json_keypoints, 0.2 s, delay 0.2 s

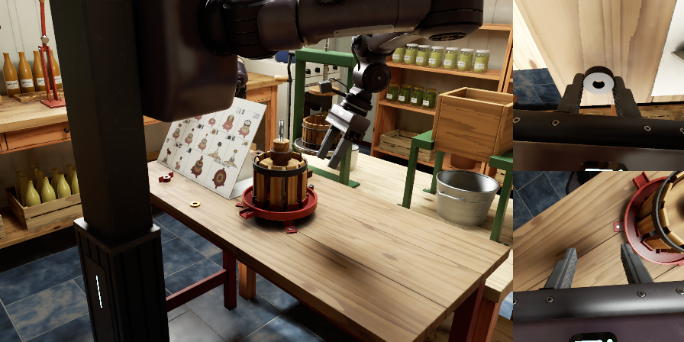R 313 -231 215, -37 23 -90, 53 85 0, 55. L 600 421 42, 7 25 -97, -96 28 0, 36. Base. Camera -487 -757 564, 67 64 -38, 69 -73 1
{"right": {"points": [356.9, -258.5, 322.6, 292.6, -262.7, 214.6, 332.5, -198.9, 214.6]}, "left": {"points": [590.7, 391.0, 158.3, 572.5, 428.4, 42.3, 626.5, 412.9, 42.5]}, "base": [0.0, 0.0, 0.000]}

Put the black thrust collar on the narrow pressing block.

{"right": {"points": [356.7, -259.7, 322.4, 292.5, -263.7, 214.4, 332.3, -199.9, 214.5]}, "left": {"points": [577.7, 292.0, 214.5, 583.2, 324.2, 98.5, 601.5, 314.9, 98.6]}, "base": [-0.1, 0.1, 0.000]}
